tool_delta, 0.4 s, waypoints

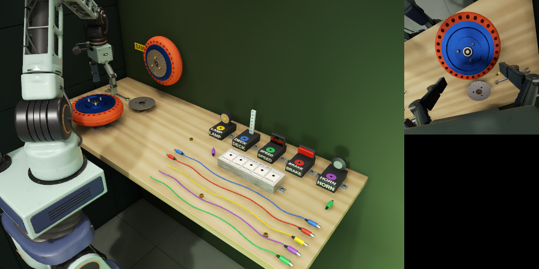R -387 600 1258, 0 100 0, -65 0 76, 138. Base. Camera 1621, 0 55 84, 100 -1 0

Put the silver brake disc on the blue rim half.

R361496569500500475499 B500500500
